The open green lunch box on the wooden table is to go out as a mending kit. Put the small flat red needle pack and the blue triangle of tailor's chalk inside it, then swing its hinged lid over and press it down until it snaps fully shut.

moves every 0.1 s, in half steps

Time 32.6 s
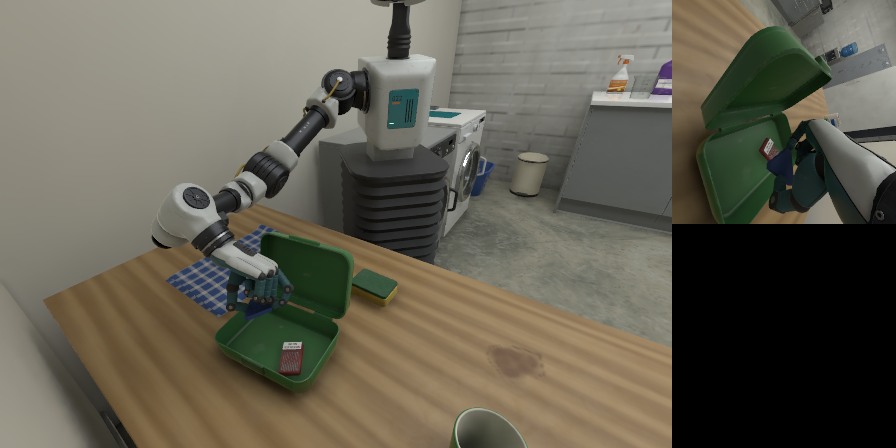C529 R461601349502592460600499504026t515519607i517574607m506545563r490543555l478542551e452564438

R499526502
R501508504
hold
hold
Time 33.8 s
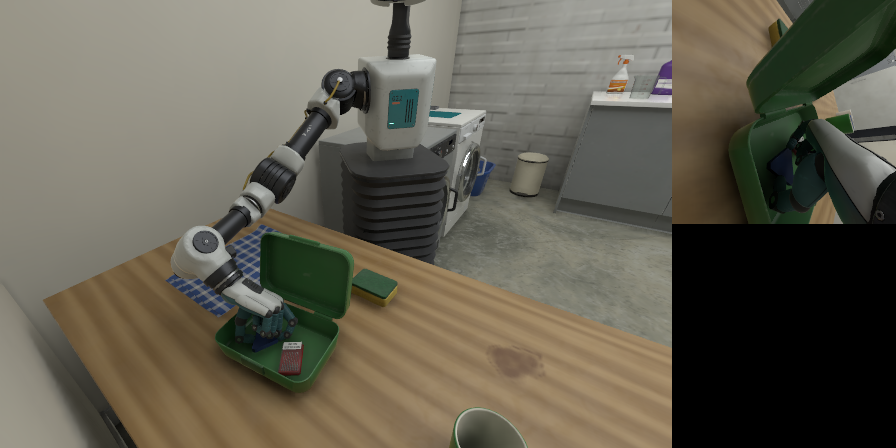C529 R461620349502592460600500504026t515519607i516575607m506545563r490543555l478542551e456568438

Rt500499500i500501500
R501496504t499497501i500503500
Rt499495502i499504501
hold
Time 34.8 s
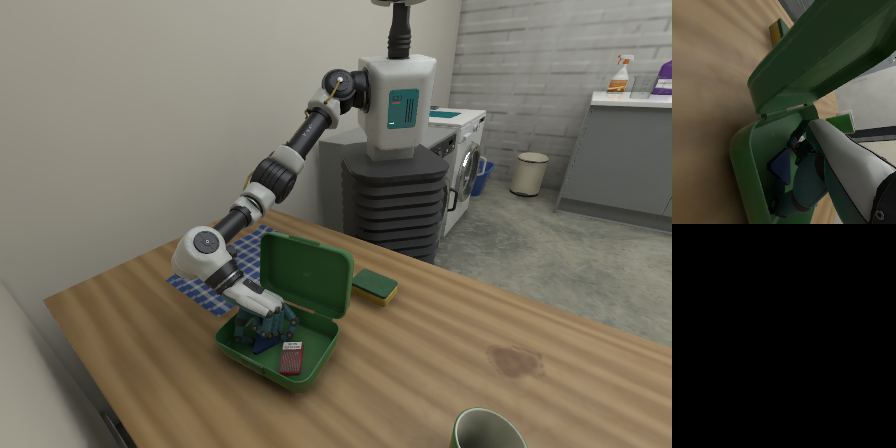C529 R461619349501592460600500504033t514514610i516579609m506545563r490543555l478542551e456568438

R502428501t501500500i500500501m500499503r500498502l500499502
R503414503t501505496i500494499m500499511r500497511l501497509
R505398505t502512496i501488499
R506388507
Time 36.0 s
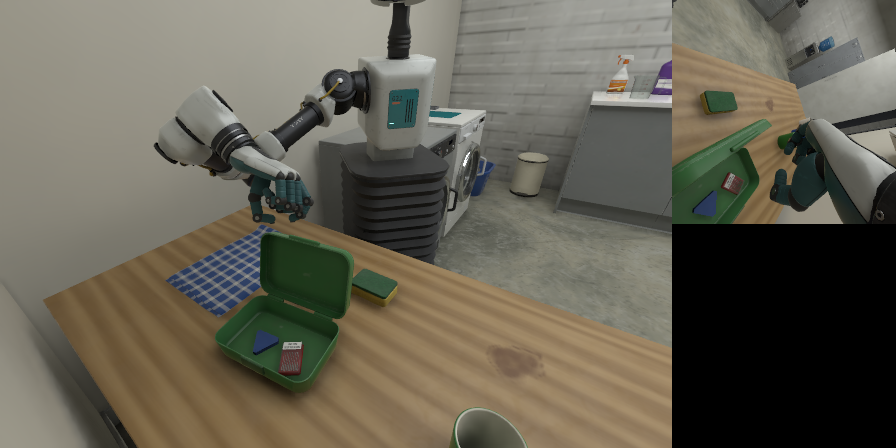C529 R476560365505591460599490490012t517527606i517565608m506543574r490540566l479539560e440558448

R573490579502518485500t500503499i501495498m500500497r500500498l500501498
R566516571501516483500t500500499i500499500m500500499r500500499l501500500
R554538559502514485500t500503499i500498499m500500499r500500499l500500499
R545554549503512489500t500501501i499502501m500500502r500500501l500500501
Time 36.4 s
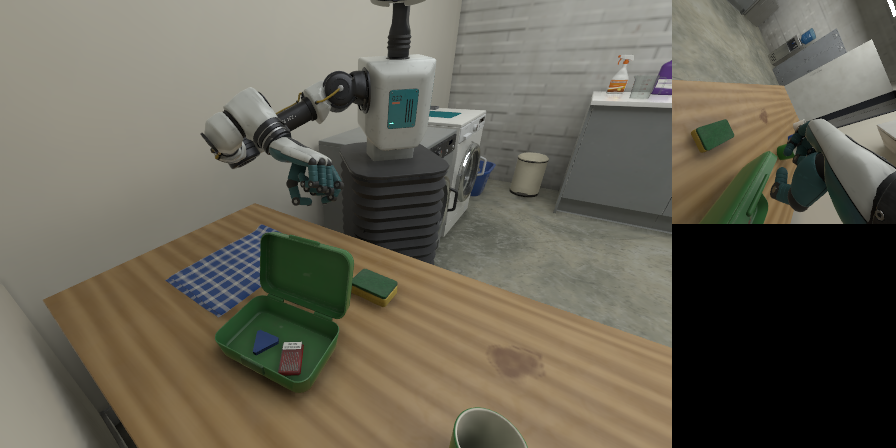C529 R490562380509591460595480477009t517529605i518563607m506543573r490540565l479539559e428550465

R538574539502510491500i500502501
R532590532500508492500t500499501
R523594523500506494500
R514586513
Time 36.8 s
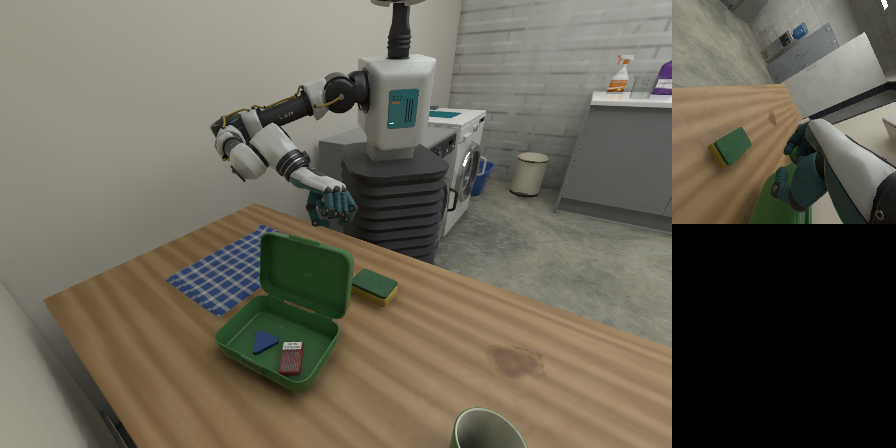C529 R496580387512591460593475471010t517529606i518565608m506543574r490540566l478539559e424546474

R510570505499502498500
R505550505
R503526503
R502508501
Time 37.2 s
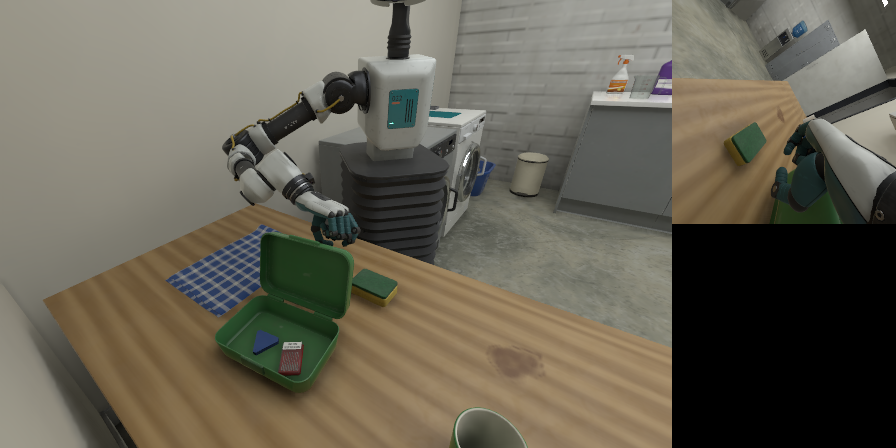C529 R497592388512591460592474471010t517529606i518565608m506543574r490540566l478539560e428558477

hold
R502498499
hold
hold
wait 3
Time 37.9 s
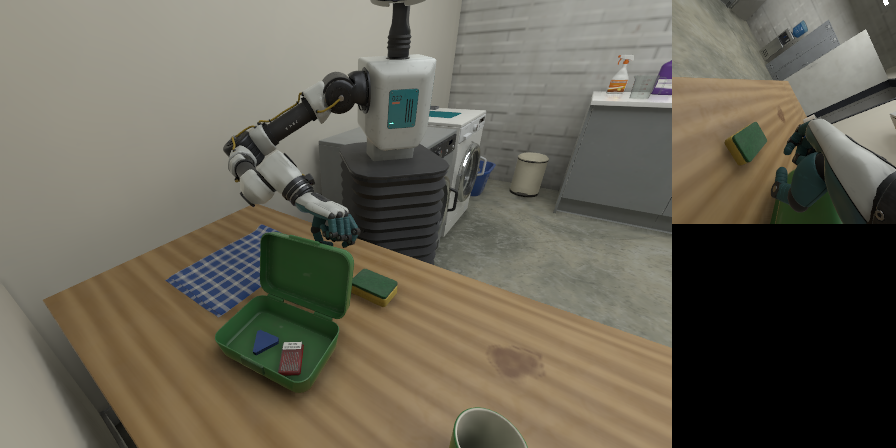C529 R497592388512591460592475471010t517529606i518565608m506543574r490540566l478539560e428558477

R504498501
hold
hold
hold
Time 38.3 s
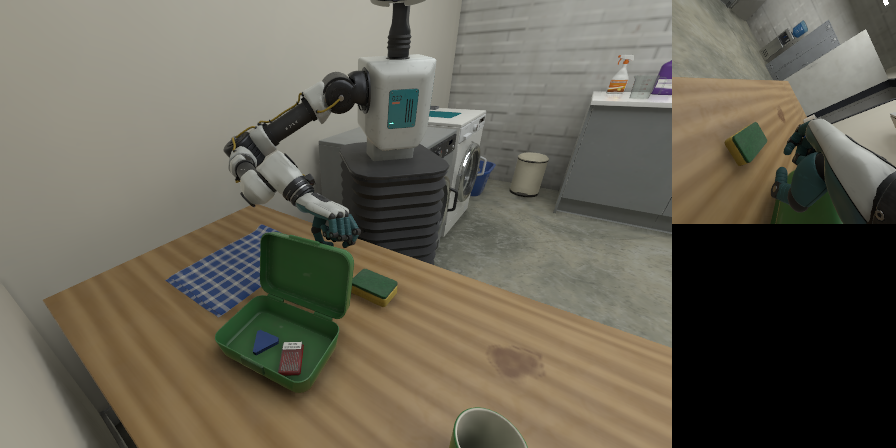C529 R497592388512591460592475471010t517529606i518565608m506543574r490540566l478539560e428559477

R493490483
R484484467
R479482456
R479482454
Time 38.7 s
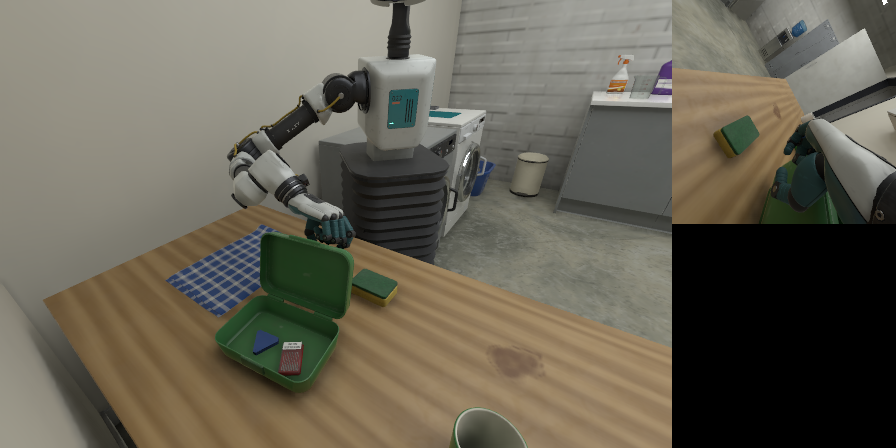C529 R494590381513591460592474471010t517529606i518565608m506543574r490540566l478539560e431563474

R479480454
R479478454
R479478454
R476476453
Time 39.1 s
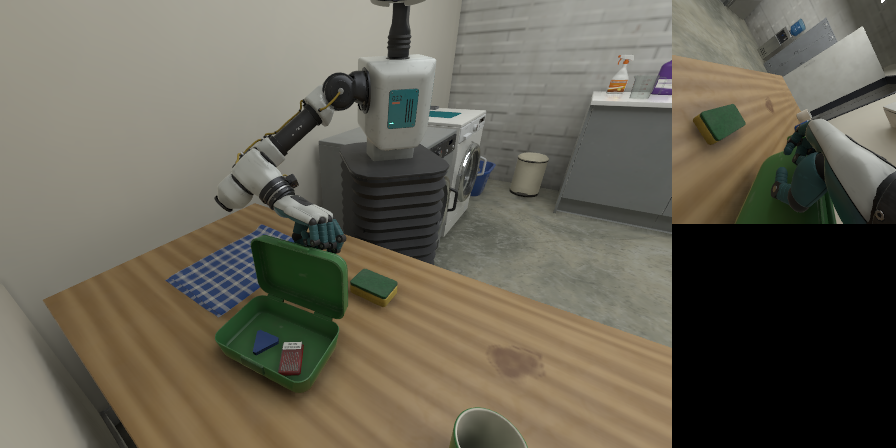C529 R489586371513591460592474471010t517529606i518565608m506543574r490540566l478539560e437568466

R474478447
R471480442
R467490437
R467500435
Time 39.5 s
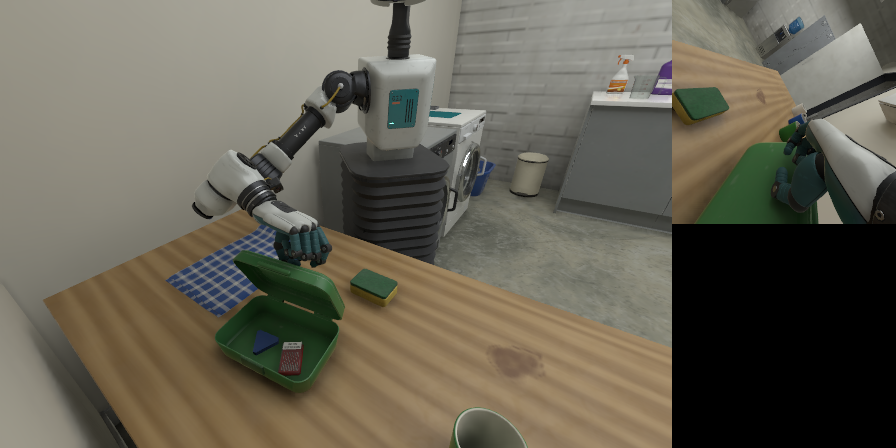C529 R482584358513591460592474471010t517529606i518565608m506543574r490540566l478539560e444570455

R467512435
R467520437
R471532442
R473540448
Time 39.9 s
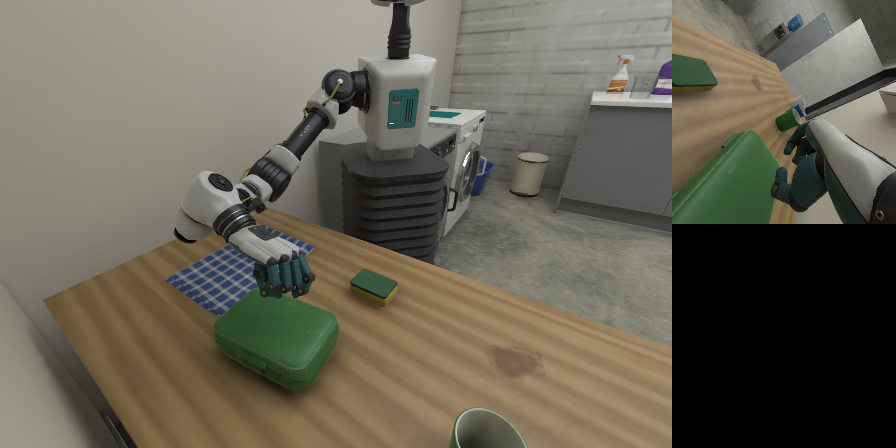C529 R475590344513591461592474471010t517529606i518565608m506543574r490540566l478539560e452569443

R477550455
R481552464
R487546475
R492534486
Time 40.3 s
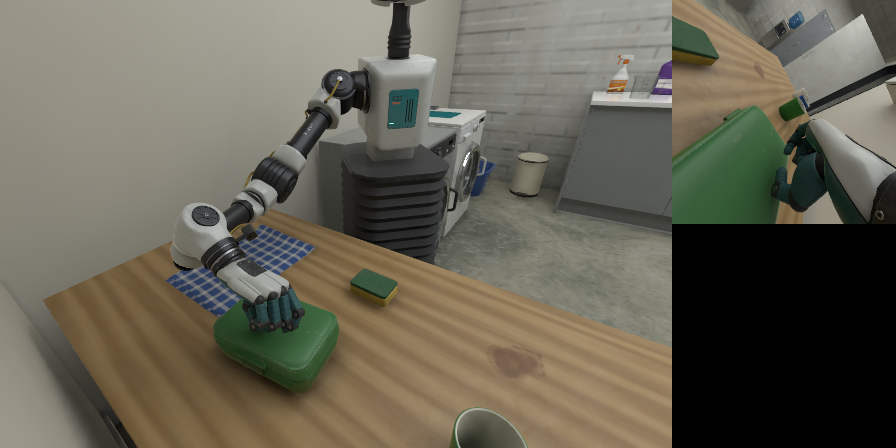C529 R471601337513591460592474471010t517529606i518565608m506543574r490540566l478539560e458567435

R496526495
R500516500
R501516502
hold
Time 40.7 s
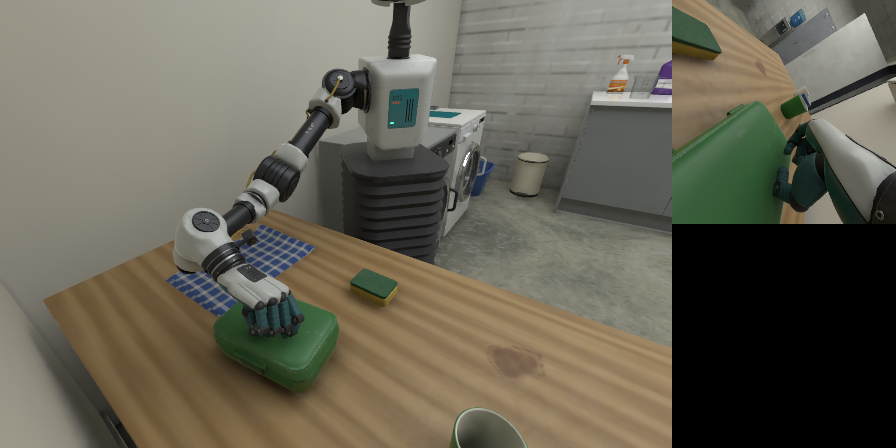C529 R471602336512591460592475471008t516531605i518565608m506543574r490540566l478539560e459566434

Rt502498502
hold
R501512502t501491502i499506500
R501492504t499478506i497517504
R503470510t499471510i497517507
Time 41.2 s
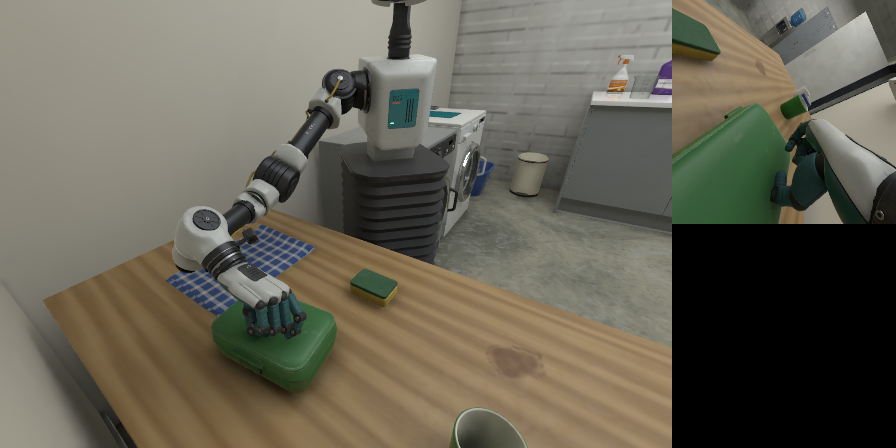C529 R471601336511591460592476471025t516520609i516576611m506543574r490540566l478539560e459566434

R503448518t499474508i499513507
R506432529t499484504i500505504
R509428539t498499501
R509434545t499507500
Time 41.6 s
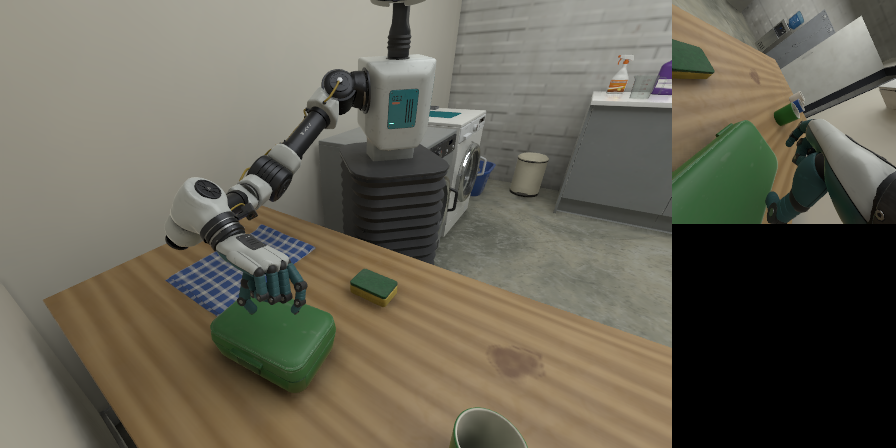C529 R472588342512591460592475470047t514502616i515584616m506543574r490540566l478539560e454567439

R509440547t501509500
R510444549t501506500
R511454547
R509464539
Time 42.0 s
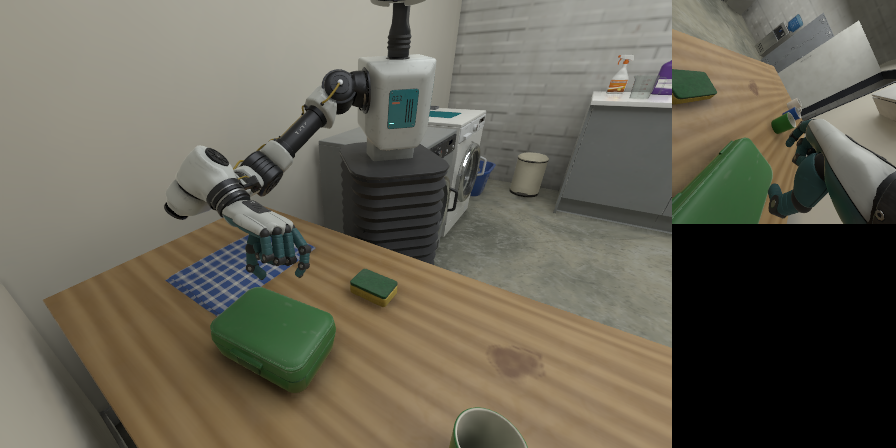C529 R473578351512591460592475471039t515509616i515584616m506543574r490540566l478539560e446566446

R507478523
R503490510
hold
hold
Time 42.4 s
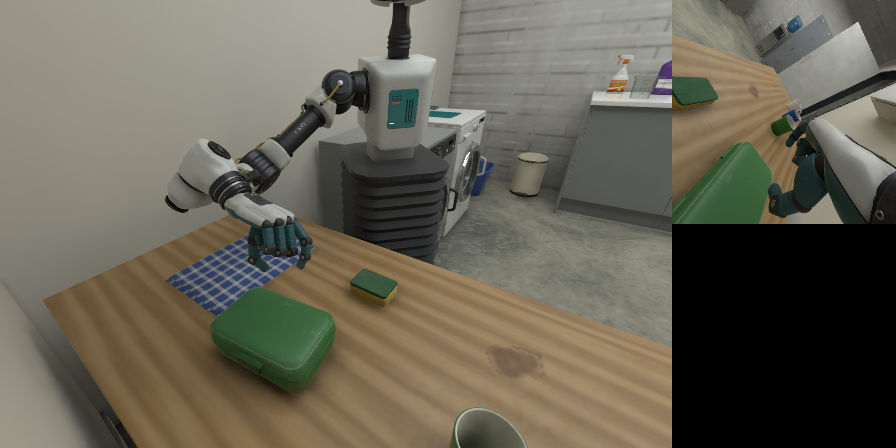C529 R474577353512591460592475471039t515509616i515584616m506543574r490540566l478539560e444565448

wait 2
R501496504
hold
R501496504
hold
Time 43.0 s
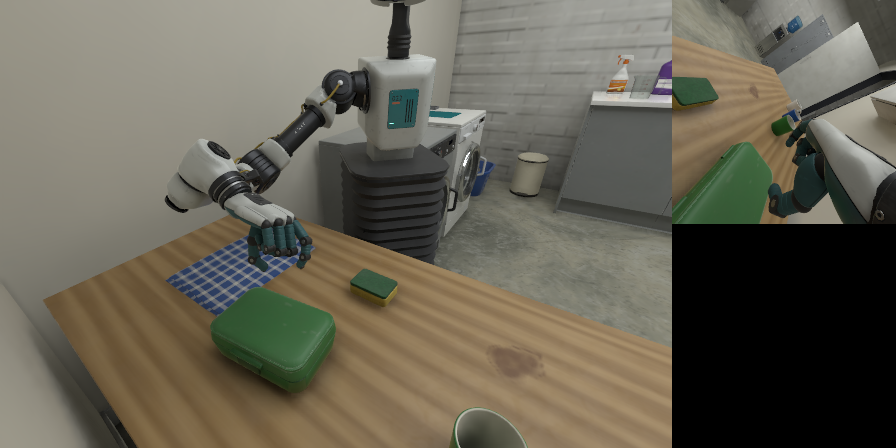C529 R474577353512591460592475471039t515509616i515584616m506543574r490540566l478539560e444565449

hold
hold
hold
hold
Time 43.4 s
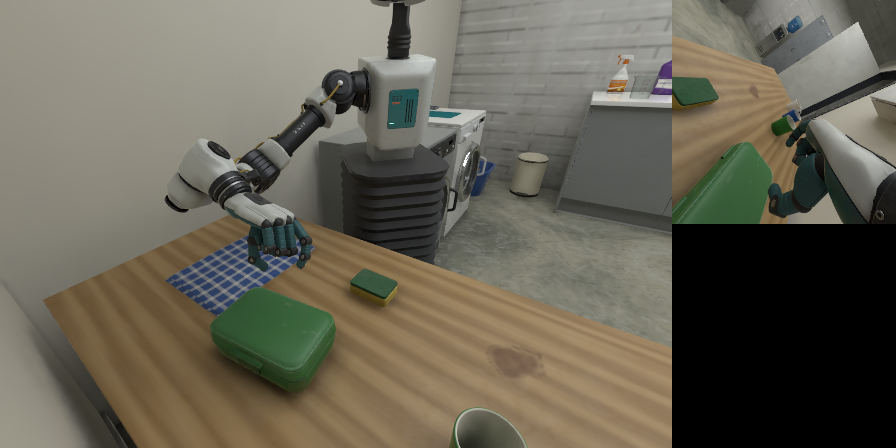C529 R474577353512591460592475471039t515509616i515584616m506543574r490540566l478539560e444565449

hold
hold
hold
hold
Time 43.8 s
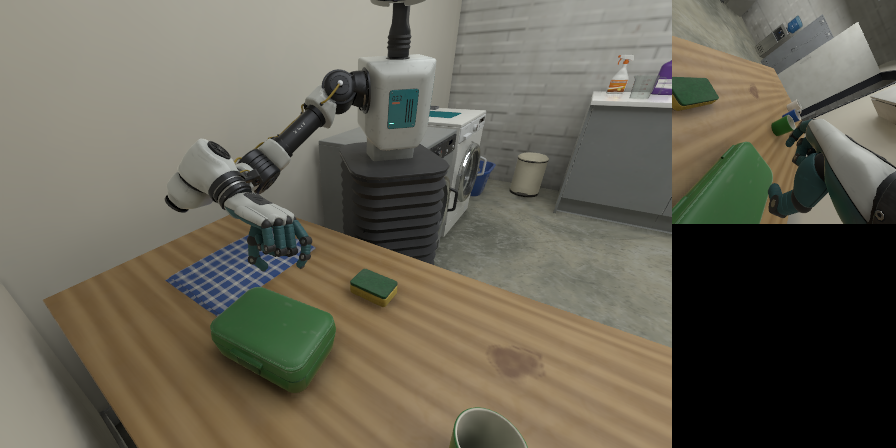C529 R474577353512591460592475471039t515509616i515584616m506543574r490540566l478539560e444565449

done
